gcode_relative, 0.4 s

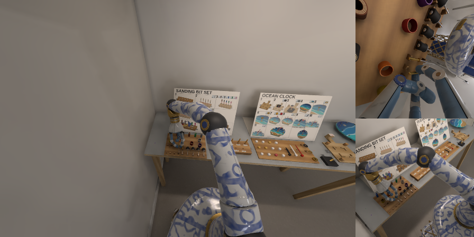R 385 315 888, -49 -35 -80, -83 -8 55, 16, tips 0 27 98, 9 5 148, -8 7 147. Base. Camera 15 180 1541, 64 25 -72, 36 -93 0

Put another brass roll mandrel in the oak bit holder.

G91 G1 X14.9 Y-31.0 Z21.6 A0.1 B-14.9 C-4.0 S1.2
